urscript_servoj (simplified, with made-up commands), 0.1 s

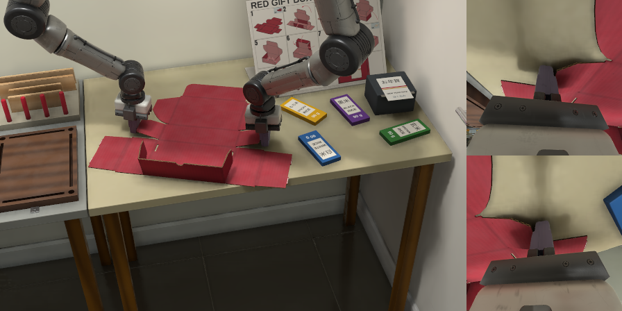R joints -7 26 -61 81 4 -59 64, 139 -171 17, 0 -7 -100, -6 -100 7, 0. L joints 5 34 -79 81 13 -54 69, 162 216 17, 1 7 -100, -6 -100 -7, 0. Torso joints 711. Base. Camera -1354 -324 1216, 76 13 -64, 14 -99 -3
right: servoj([-0.1285, 0.4464, -1.0585, 1.4144, 0.0785, -1.0304, 1.1202])
right: rq_move(255)
left: servoj([0.0948, 0.5902, -1.3774, 1.4190, 0.2251, -0.9349, 1.2016])
left: rq_move(255)
set_torso([0.711])
set_base([0.000, 0.000, 0.0000])

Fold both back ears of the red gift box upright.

right: servoj([-0.1308, 0.4430, -1.0582, 1.4305, 0.0837, -1.0396, 1.1179])
right: rq_move(254)
left: servoj([0.0929, 0.5856, -1.3751, 1.4363, 0.2197, -0.9556, 1.2065])
left: rq_move(254)
